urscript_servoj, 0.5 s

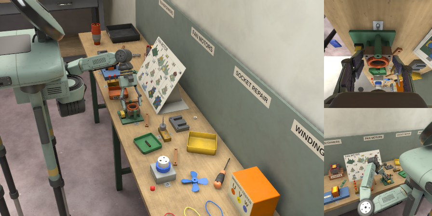R joints -97 81 70 129 58 92 52, 524 82 64, 1 -53 -85, 100 2 0, 72. Torso joints 617. Base. Camera 186 -1276 1037, 28 76 -58, 95 -32 3
servoj([-1.6865, 1.4106, 1.2268, 2.2523, 1.0158, 1.6042, 0.9011])
rq_move(101)
set_torso([0.617])
set_base([0.000, 0.000, 0.0000])

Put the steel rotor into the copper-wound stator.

servoj([-1.6001, 1.4937, 1.1163, 2.2329, 0.9283, 1.5304, 0.7394])
rq_move(188)
